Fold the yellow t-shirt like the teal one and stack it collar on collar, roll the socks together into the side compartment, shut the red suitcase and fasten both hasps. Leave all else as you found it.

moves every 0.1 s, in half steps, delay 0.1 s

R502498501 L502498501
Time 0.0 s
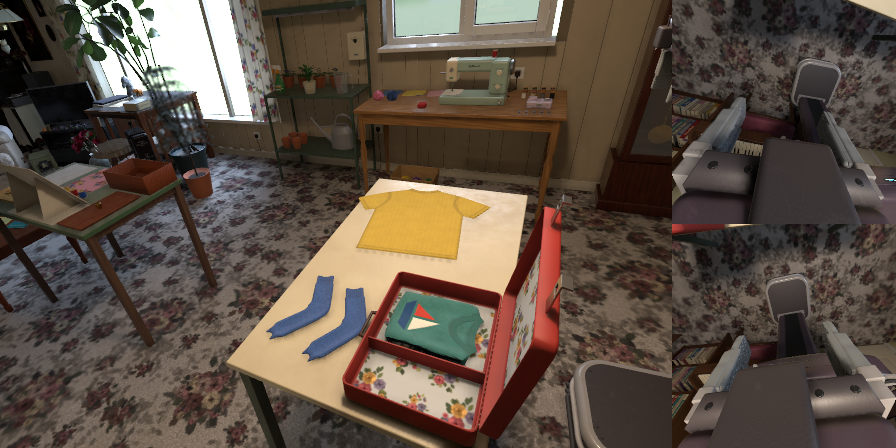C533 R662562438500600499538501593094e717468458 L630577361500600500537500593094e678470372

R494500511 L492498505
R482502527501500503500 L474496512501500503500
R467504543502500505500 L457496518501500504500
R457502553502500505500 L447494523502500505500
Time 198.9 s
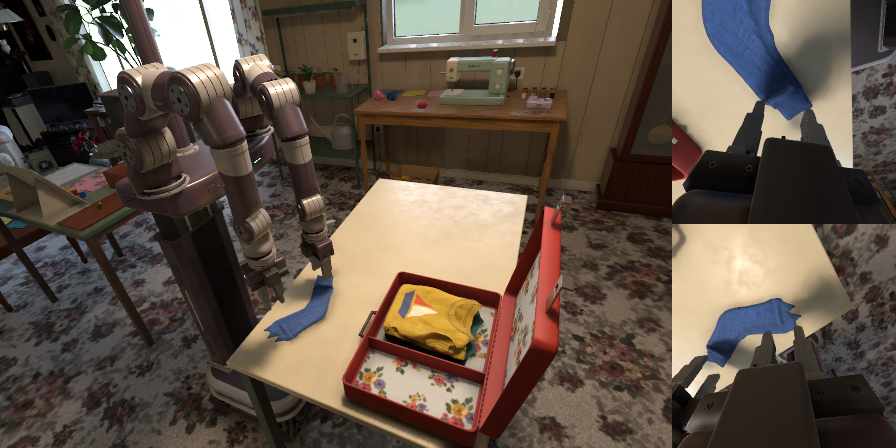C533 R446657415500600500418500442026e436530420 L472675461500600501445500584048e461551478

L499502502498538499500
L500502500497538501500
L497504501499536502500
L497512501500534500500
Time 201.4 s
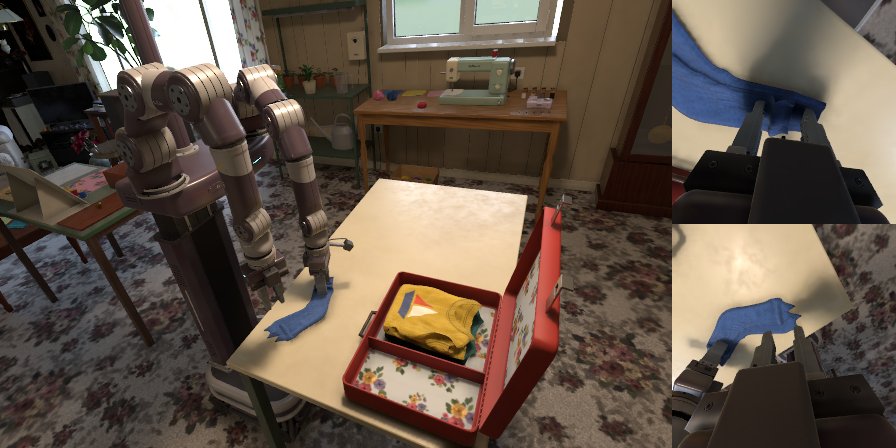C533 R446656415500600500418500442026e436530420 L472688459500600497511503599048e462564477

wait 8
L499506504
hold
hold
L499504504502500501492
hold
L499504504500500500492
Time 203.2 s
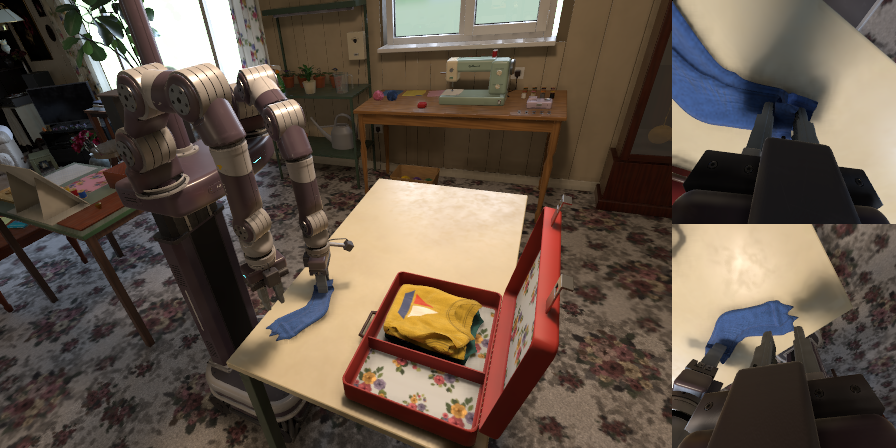C533 R446657415500600500418500442026e436530420 L472688459500600496512504599028e462564477

hold
L498504506502500501492
hold
L498506506500500500495
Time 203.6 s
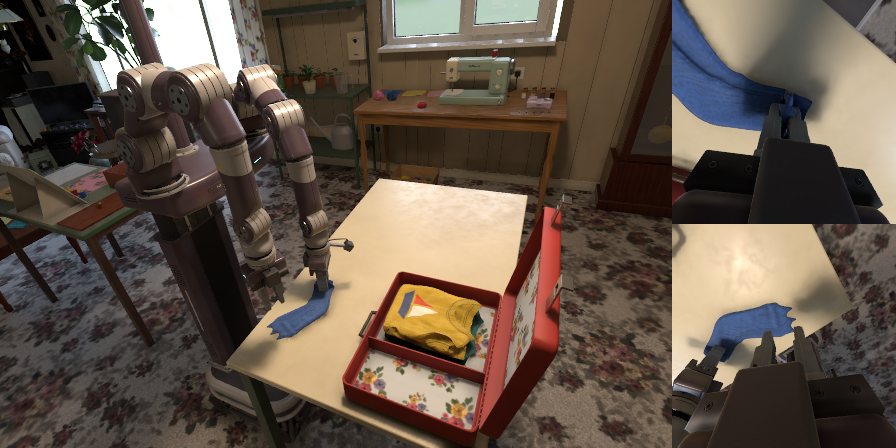C533 R446657415500600500418500442026e436530420 L472688459500600497512503599013e462564477

L498504506
L498504506502500501497
hold
hold
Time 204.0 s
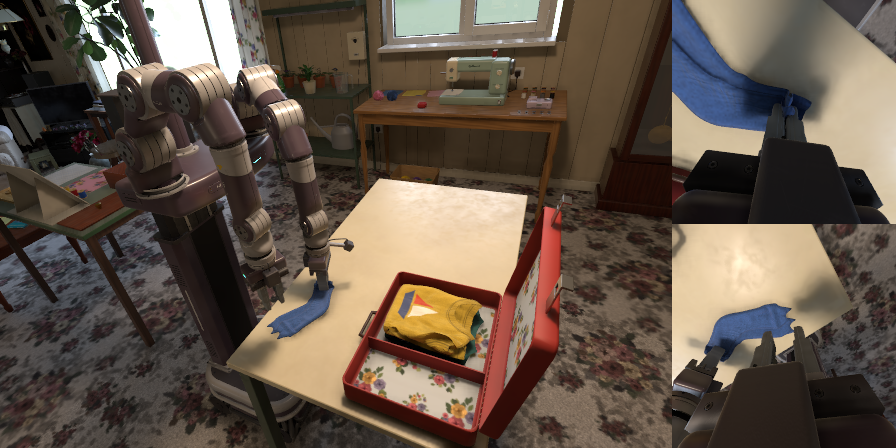C533 R446657415500600500418500442026e436530420 L472688459500600497512503599007e462564477

hold
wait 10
L497490501503500499500
L496482501505498498500
L496476499504498499500
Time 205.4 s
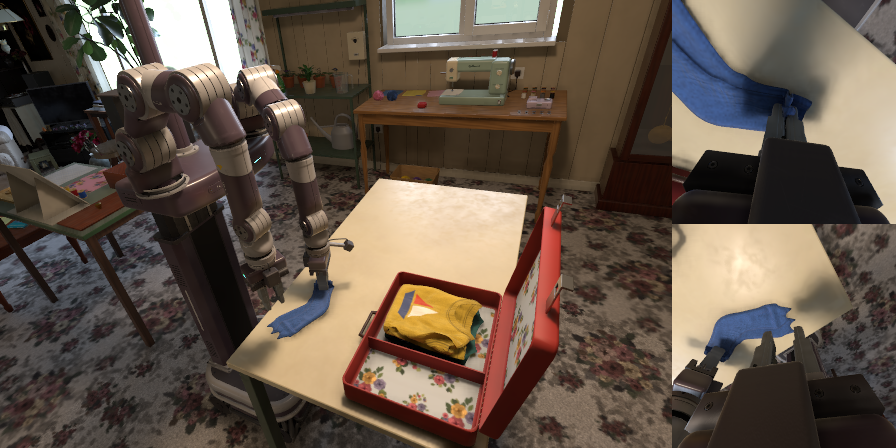C533 R446657415500600500418500442026e436530420 L472686459500600498511502599007e461562477

L497470497
L499458491500496500500
L502450488500490500500
L503446486500488500500
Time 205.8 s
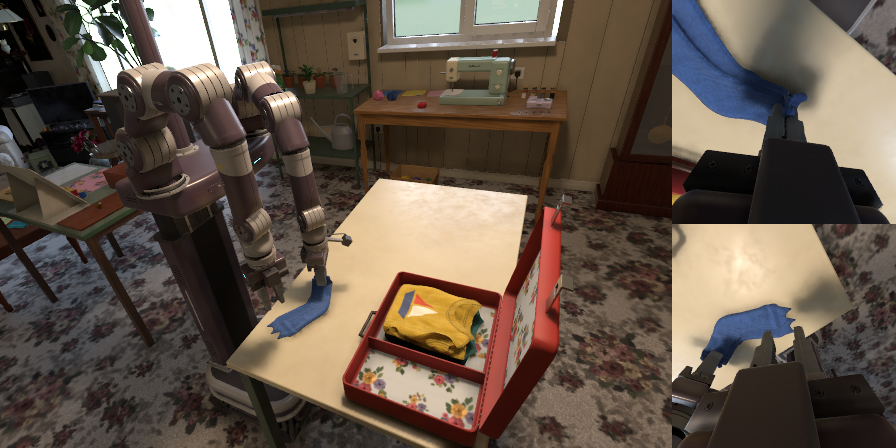C533 R446656415500600500418500442026e436530420 L472679457500600499509501600007e460555476

L503446486502488501500
L502446488502488501500
L502446488500488500500
L503446486500488500500
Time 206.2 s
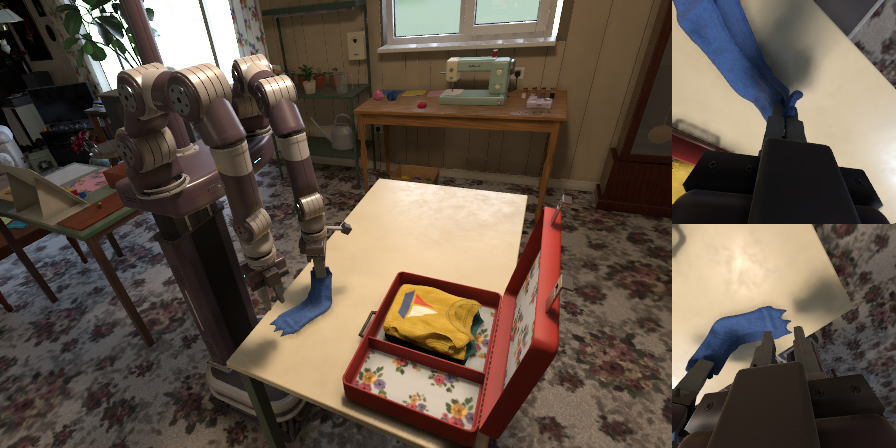C533 R446657415500600500418500442026e436530420 L472668454500600500500500600007e459545477

L505446487500488500500
L506442494500486500500
L508440501500484500500
L509440505502484501500
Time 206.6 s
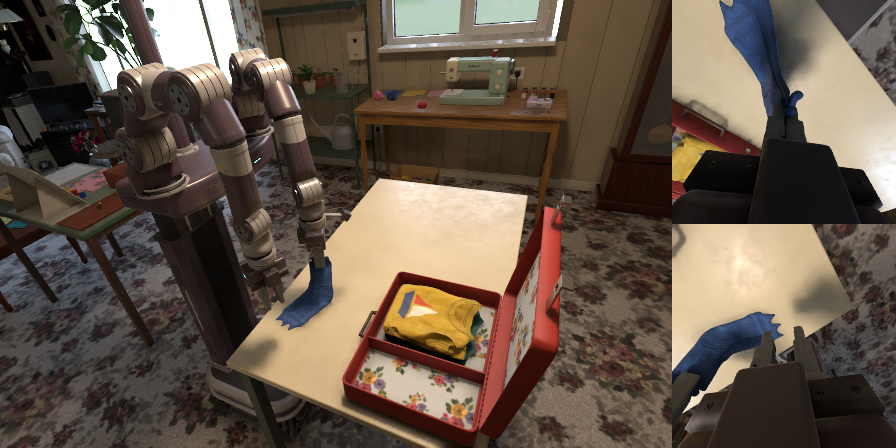C533 R446657415500600500418500442026e436530420 L473658452500600500492501600006e458538479

L511440506502484501500
L511440504500484500500
L511440504500484500500
L511440504500484500500
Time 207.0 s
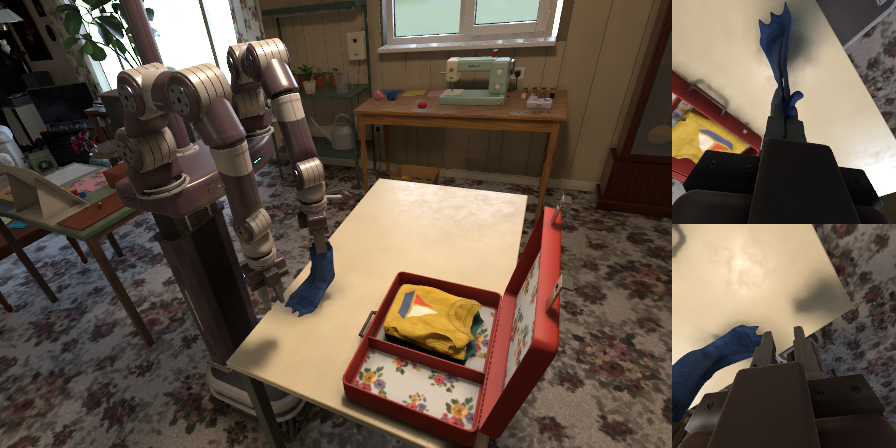C533 R446657415500600500418500442026e436530420 L476644453500600500479500598006e457526484

L511440506500484500500
L511438504500484500500
L511440506502484501500
L511440504502484501500
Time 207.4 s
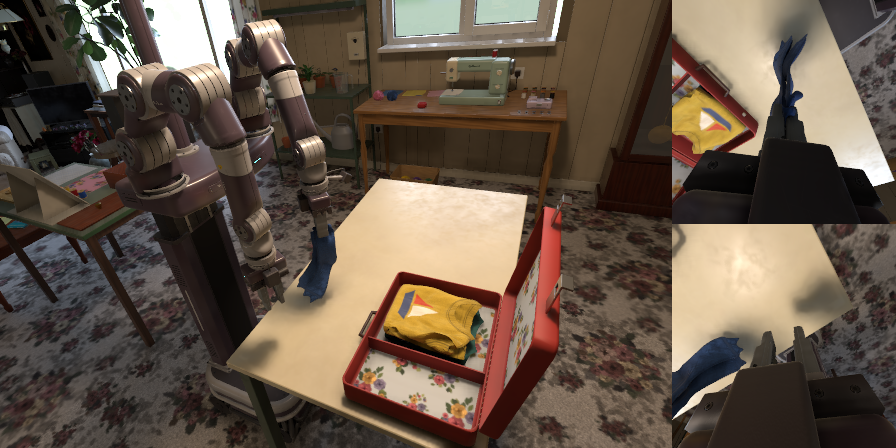C533 R446657415500600500418500442026e436530420 L478631453500600499468501595006e456517489

L509442505500484500500
L508444507500486500500
L509446510500486500500
L511448510500486500500
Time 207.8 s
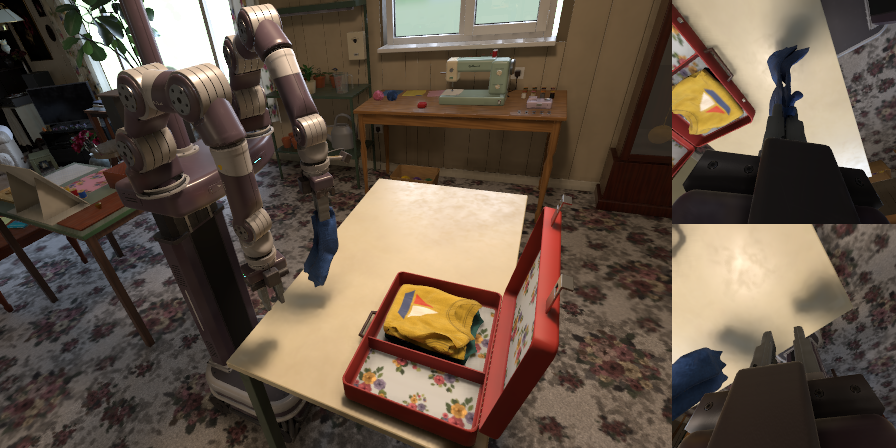C533 R446657415500600500418500442026e436530420 L481620454500600500458500591006e454510494

L511448510500486500500
L509448512502488501500
L509448512502488501500
L509448512500486500500
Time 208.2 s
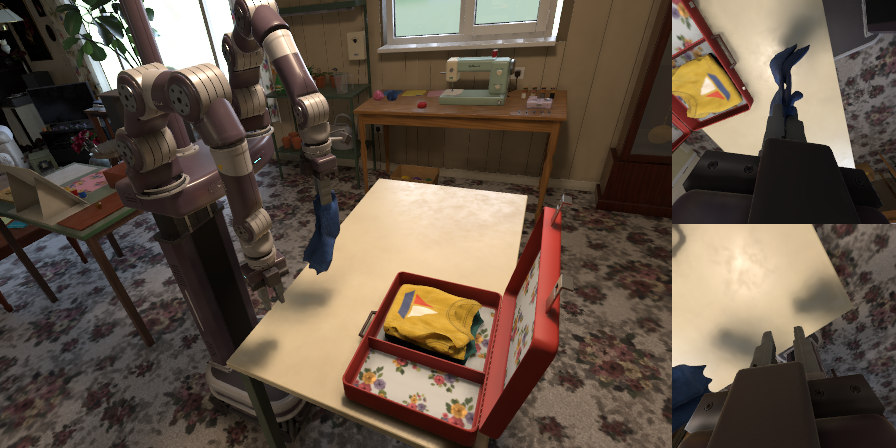C533 R446657415500600500418500442026e436530420 L483610456500600500450500587006e453506498

L509452512500488500500
L507462509500490500500
L504474506
L503480503
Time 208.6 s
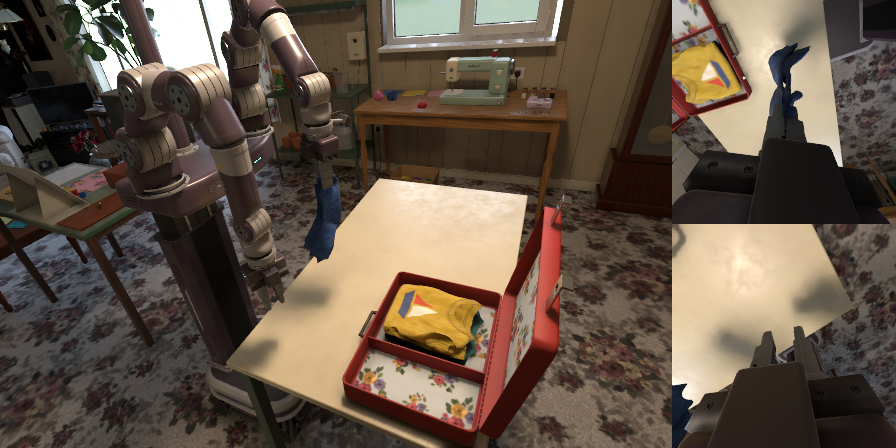C533 R446656415500600500418500442026e436530420 L485600458500600500442500582006e452501503

L501482503500498500500
L499488504
hold
hold
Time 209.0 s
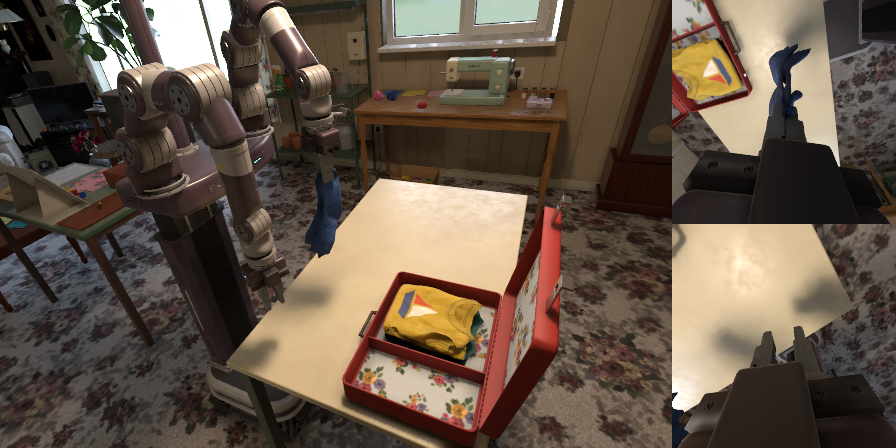C533 R446657415500600500418500442026e436530420 L485597458500600500442500581006e451500504

hold
hold
hold
hold
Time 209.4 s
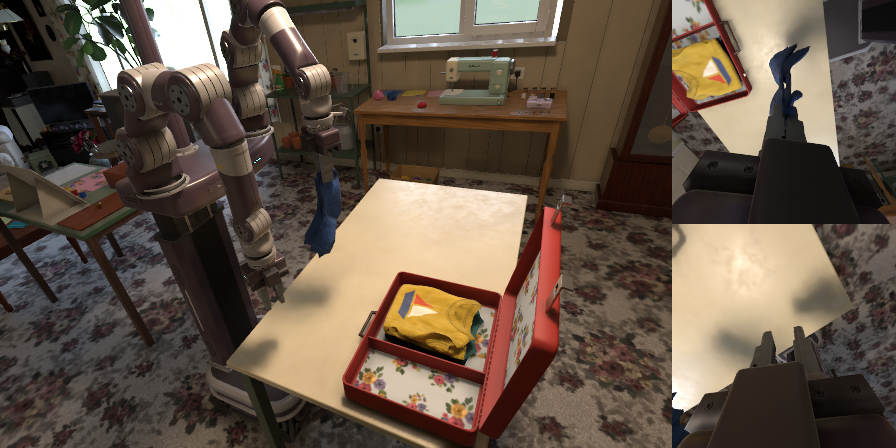C533 R446657415500600500418500442026e436530420 L485597458500600500442500581006e451500504

L499498502
R500498500
R502502494497506497500
R507508486495512492500
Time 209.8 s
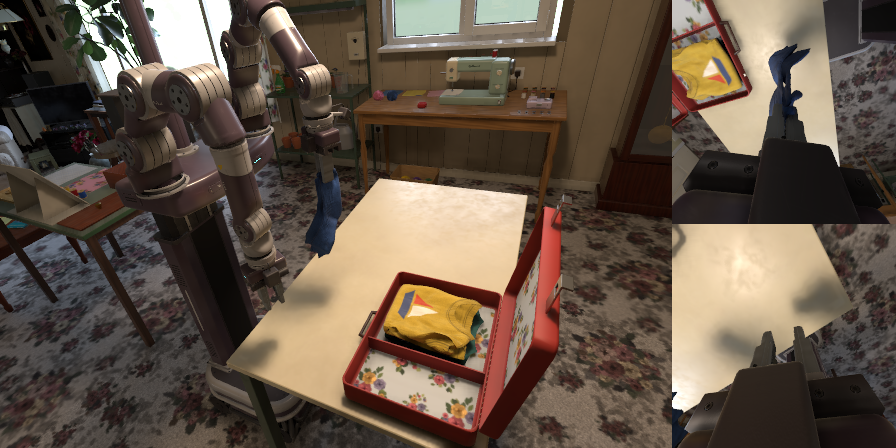C533 R446657414500600500418500442026e436531420 L485597458500600500442500581006e451500504

R513512477493520485500
R518514473495526479500
R527516474498532471500e490522475 Le501500496
R533516478502538465500e485528476
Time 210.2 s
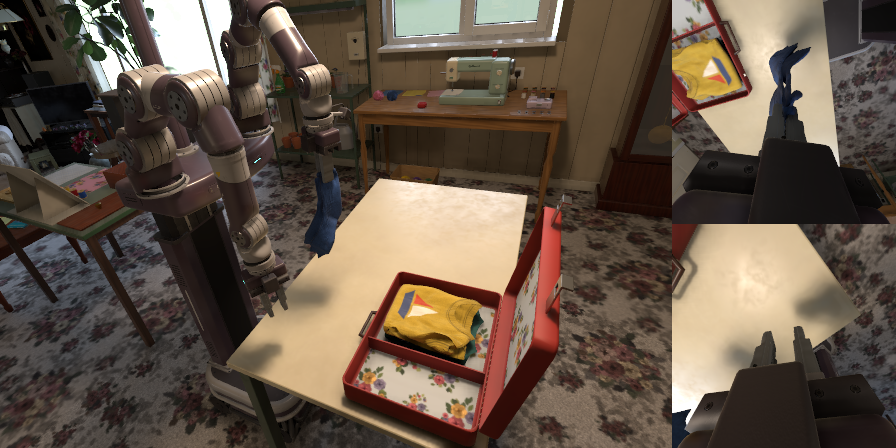C533 R449660409512599495411509456026e435534416 L485597458500600500442500581006e451500504

R540514489511542459500e480532474 Le503500499
R543508505523544455500e481534470
R544500520537546452500e476536468 Le500500500
R539490538550546450500e472538466
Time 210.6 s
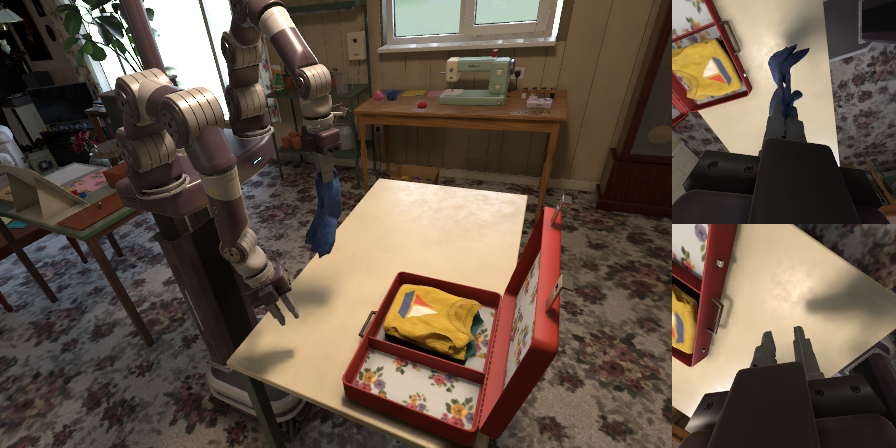C533 R458662408539592499409538487026e431541410 L485597458500600500442500581006e451500504

R535478555564544453500e469538468 Le500502500
R524466568574538459500e469538469 Le501498498
R514456578583532466500e468538471 Le503496497
R504448578586526474500e472538473
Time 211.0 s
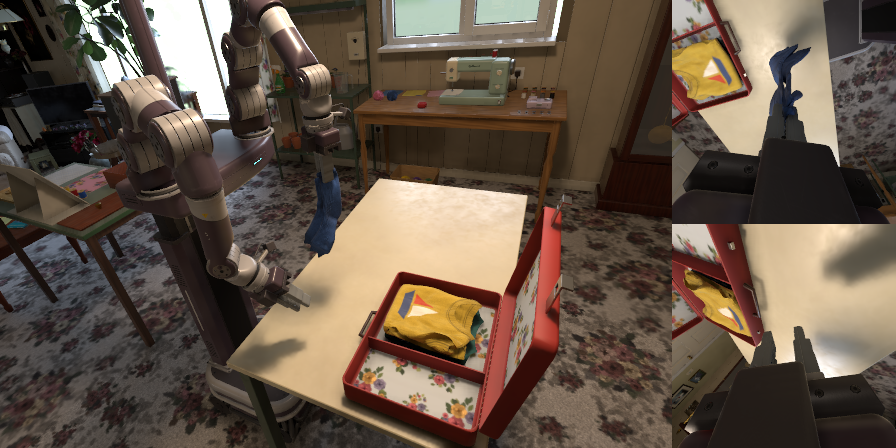C533 R465657419567571522427557537026e425548404 L485597458500600500442500581006e451500504

R494444576586518480500e470536478 Le500500500
R486442569584512486500e473532480
R480444561575506493500e476528485 Le500500500
R480450548561504497500e483522488
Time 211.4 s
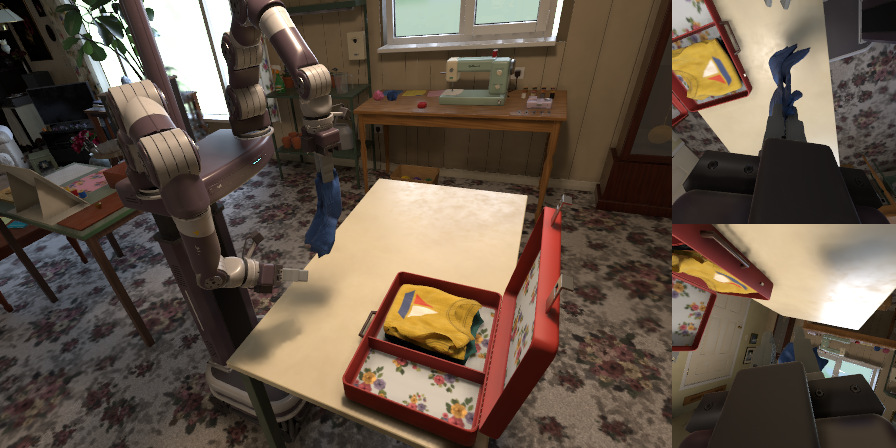C533 R463646434578542547439530574026e419554401 L485597458500600500442500581006e451500504

R483462534544500497500e486518493 Le501498498
R487476523529500498500e489514494
R494488511513500498500e495508496
Re499504497
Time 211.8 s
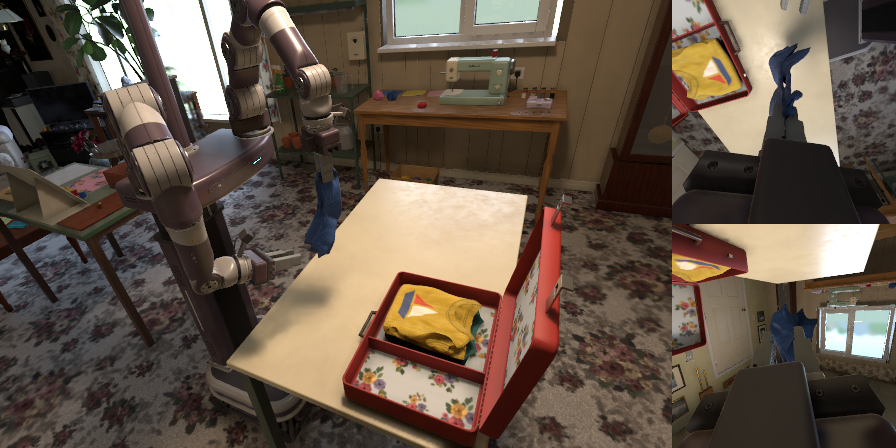C533 R460640439579527556441509580026e417556399 L485597458500600500442500581006e451500503

hold
R499498504500498500500
hold
hold
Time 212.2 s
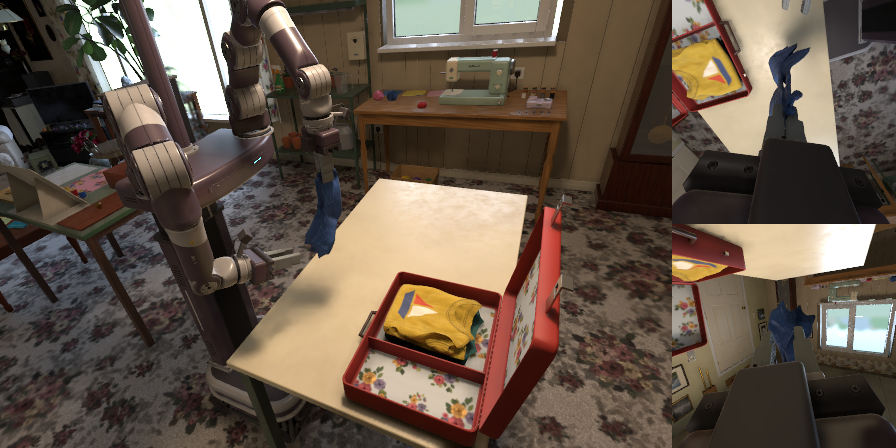C533 R460639440579526556440508580026e417556399 L485597458500600500442500581006e451500503

hold
hold
hold
hold
hold
R499498502
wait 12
R503512503503500499540
R506526506506500496540
R508538507508502495540
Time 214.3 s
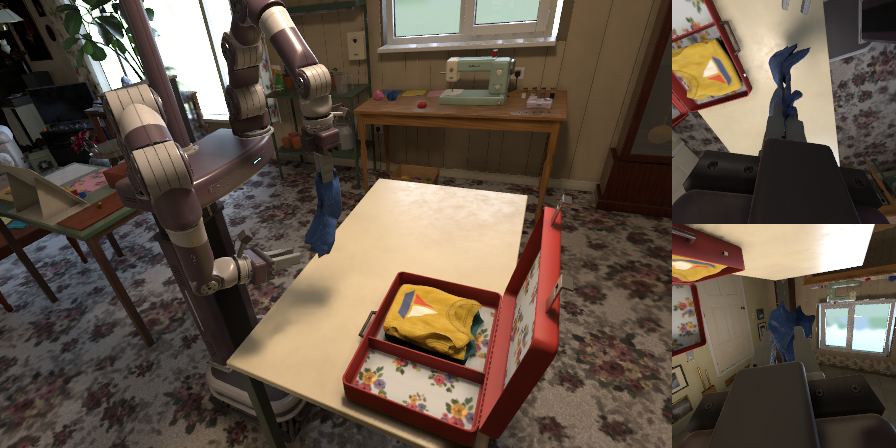C533 R460641440578525557440508579044e418560399 L485597458500600500442500581006e451500503

R508544507508502495531
R508540507506500494500
R507532505506500496500
R505518504
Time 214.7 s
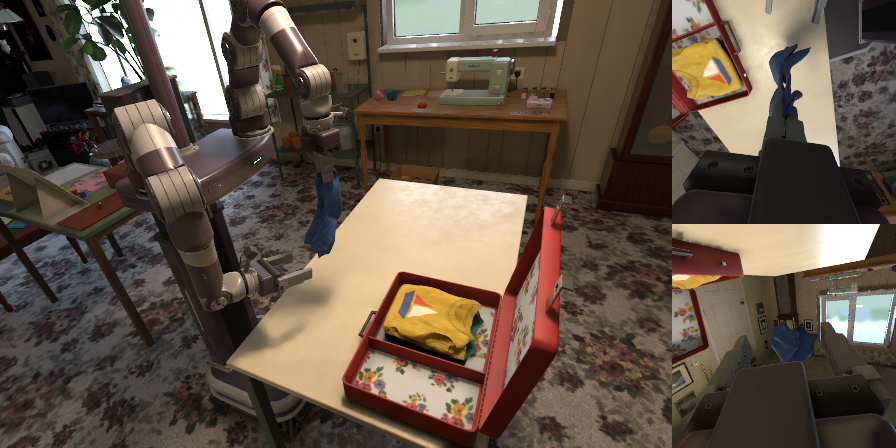C533 R462650441579518558440506580090e419573400 L485597458500600500442500581006e451500503

R501506504
hold
hold
R499496502497500503500 L499498504500494500500
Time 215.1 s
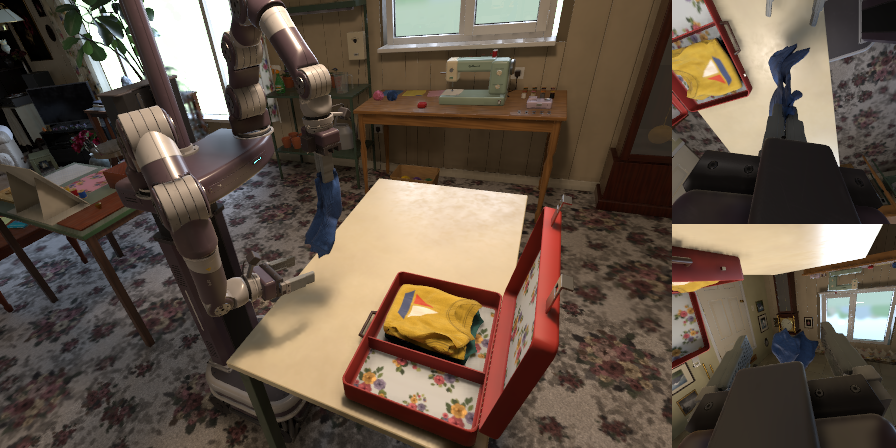C533 R463652441580517558440505580090e420574400 L485597458500600500442500581006e451500503

R502494501494500506500 L499498504500488500500
R502490501493500508500 L499498504500484500500
R502488501492500510500 L499500502500480500500
R504488499490500511500 L499500502500478500500
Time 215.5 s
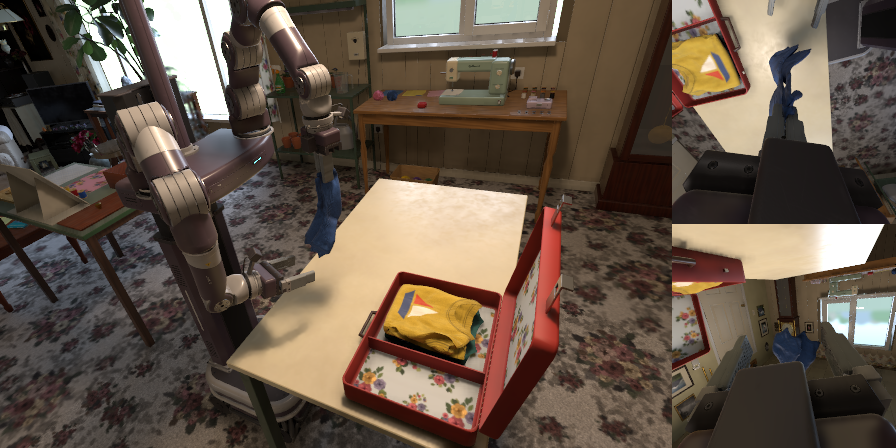C533 R463650441579523557440505580090e421568400 L485597458500600500435500576006e451500503

R504486499487500512500 L499498504500476500500
R504486501487500512500 L499498504500474500500
R502484501489500513500 L499498504500474500500
R503486499489498513500 L499498502500476500500
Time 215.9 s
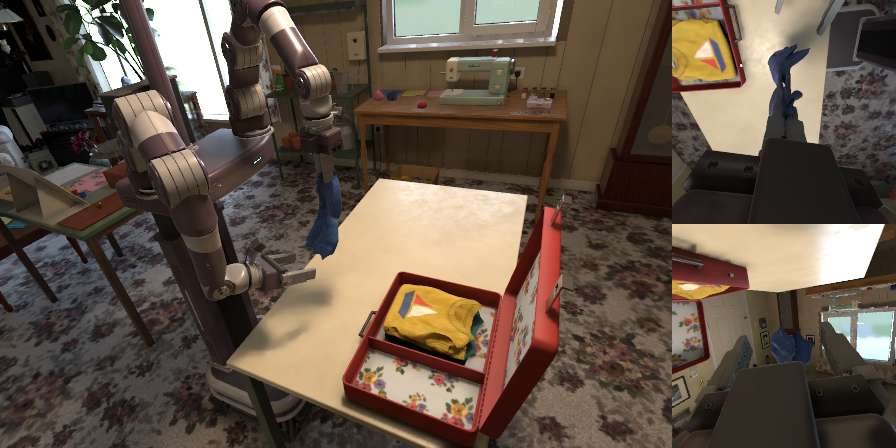C533 R464648440576535554440507580090e423559402 L485598458500600500422500563006e451500503

R503486499489498513500 L499498502500476500500
R503486499490500511500 L499498502500476500500
R502488501490500509500 L499498504500478500500
R502490501493500508500 L499498504500482500500
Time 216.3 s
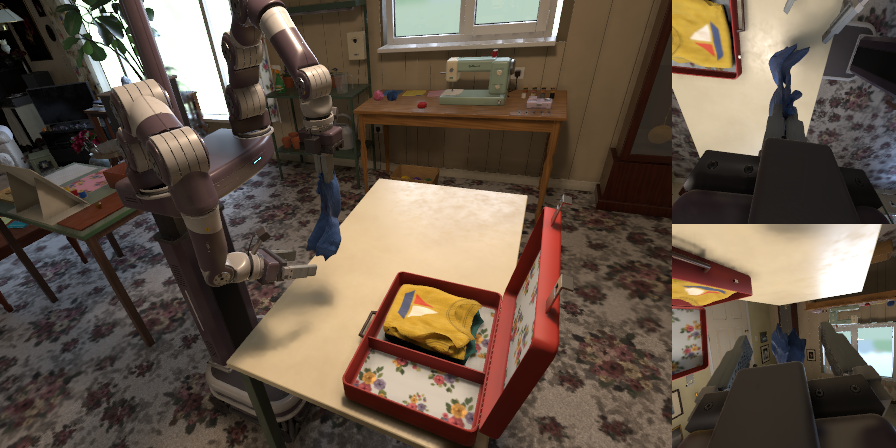C533 R465645440573545552439508579090e425550405 L485598458500600500413500548006e452500503

R502490501494500506500 L499498504500486500500
R499494502496500505500
hold
hold
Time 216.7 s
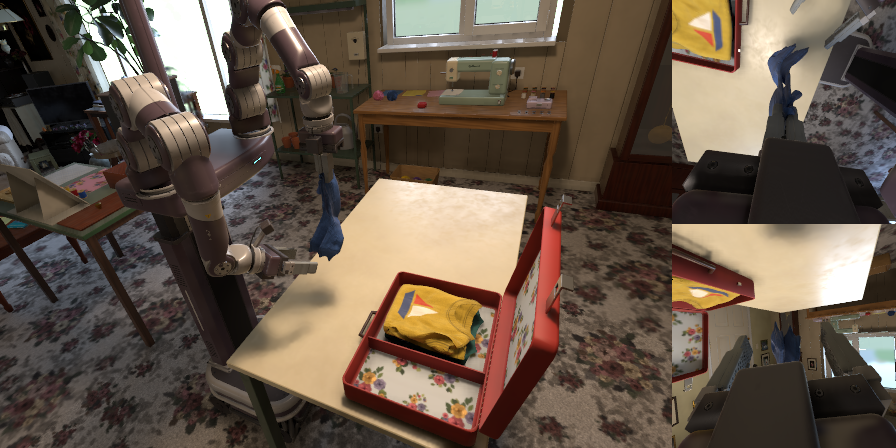C533 R465644440571550550439508579090e426547407 L485598458500600501409500541006e452500503

hold
R499498502
hold
hold
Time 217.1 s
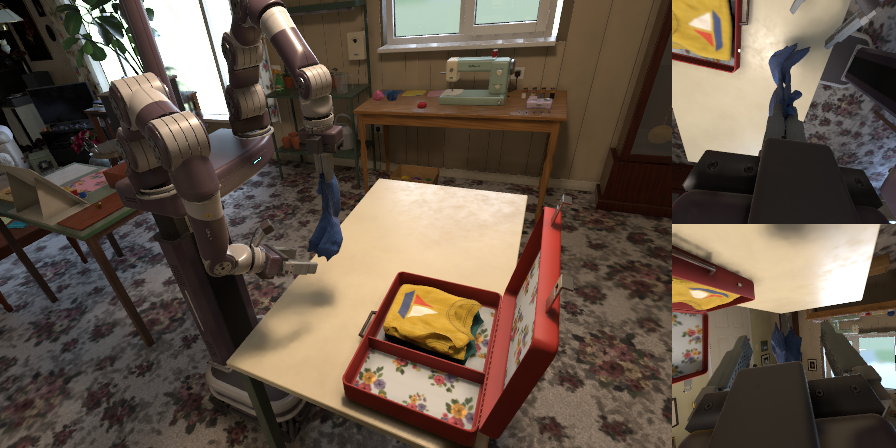C533 R465644440570550550439508579090e426547407 L485598458500600501409500541006e452500503

hold
hold
hold
hold
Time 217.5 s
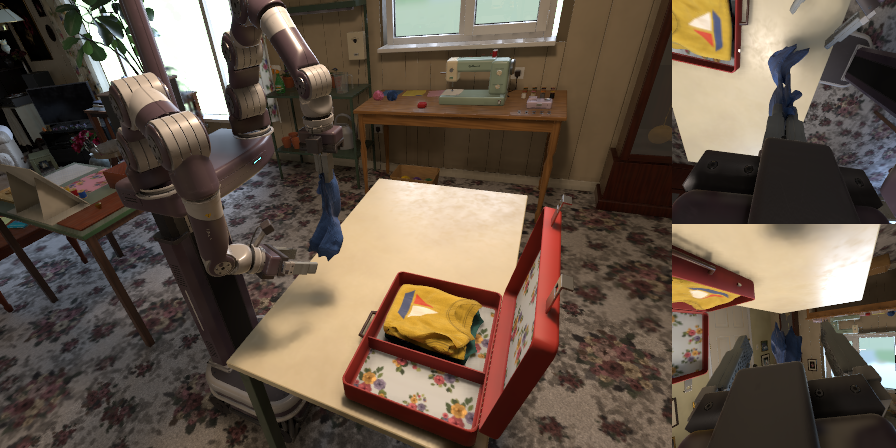C533 R465644440571550550439508579090e426547407 L485598458500600501409500541006e452500503

hold
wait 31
R507500509500500500492
R518500515
R526502522
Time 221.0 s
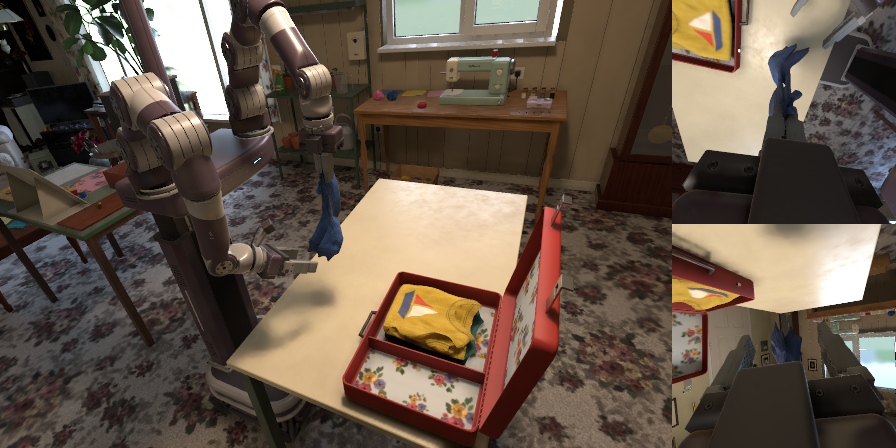C533 R466644440570550550439508579082e426547407 L485597458500600501409500541006e452500503

R529504525
R532504529
R535502527
R533502527500500500497
